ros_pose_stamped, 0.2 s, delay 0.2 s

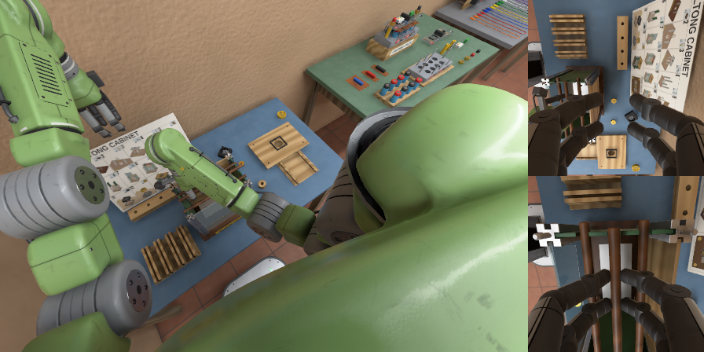R 469 -7 1006, 0 0 -100, 100 1 0, 7, tips 18 -12 146, 18 11 146, -18 11 147, -18 -12 147. L 630 87 1249, 0 0 -100, 100 -1 0, 28, tips 19 22 146, 18 -22 147, -18 -22 147, -18 22 147. Base. Camera 89 -36 1668, 39 -26 -88, -56 -83 0
right_pose: {position: {x: 0.4694, y: -0.0075, z: 1.0065}, orientation: {x: -0.703, y: -0.711, z: -0.001, w: 0.001}}
right_gripper: {position: 0.0071}
right_thumb: {thumb_x: 0.0183, thumb_y: -0.0117, thumb_z: 0.1462}
right_index: {index_x: 0.0184, index_y: 0.0114, index_z: 0.1462}
right_middle: {middle_x: -0.0184, middle_y: 0.0115, middle_z: 0.1469}
right_ring: {ring_x: -0.0184, ring_y: -0.0115, ring_z: 0.1467}
left_pose: {position: {x: 0.6304, y: 0.0870, z: 1.2490}, orientation: {x: 0.709, y: 0.705, z: 0.001, w: 0.000}}
left_gripper: {position: 0.0276}
left_thumb: {thumb_x: 0.0186, thumb_y: 0.0219, thumb_z: 0.1462}
left_index: {index_x: 0.0184, index_y: -0.0217, index_z: 0.1467}
left_middle: {middle_x: -0.0184, middle_y: -0.0217, middle_z: 0.1466}
left_ring: {ring_x: -0.0184, ring_y: 0.0216, ring_z: 0.1468}
base: {forward: 0.0000, left: 0.0000, turn_left: 0.000}

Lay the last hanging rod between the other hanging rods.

right_pose: {position: {x: 0.4700, y: -0.0023, z: 0.9950}, orientation: {x: -0.703, y: -0.711, z: -0.001, w: 0.000}}
right_gripper: {position: 0.0000}
right_thumb: {thumb_x: 0.0183, thumb_y: -0.0039, thumb_z: 0.1431}
right_index: {index_x: 0.0184, index_y: 0.0010, index_z: 0.1416}
right_middle: {middle_x: -0.0184, middle_y: -0.0016, middle_z: 0.1414}
right_ring: {ring_x: -0.0184, ring_y: 0.0014, ring_z: 0.1411}
left_pose: {position: {x: 0.6306, y: 0.0874, z: 1.2489}, orientation: {x: 0.709, y: 0.705, z: 0.001, w: 0.000}}
left_gripper: {position: 0.0277}
left_thumb: {thumb_x: 0.0186, thumb_y: 0.0220, thumb_z: 0.1462}
left_index: {index_x: 0.0184, index_y: -0.0218, index_z: 0.1466}
left_middle: {middle_x: -0.0184, middle_y: -0.0218, middle_z: 0.1466}
left_ring: {ring_x: -0.0184, ring_y: 0.0217, ring_z: 0.1467}
base: {forward: -0.0001, left: 0.0000, turn_left: 0.000}
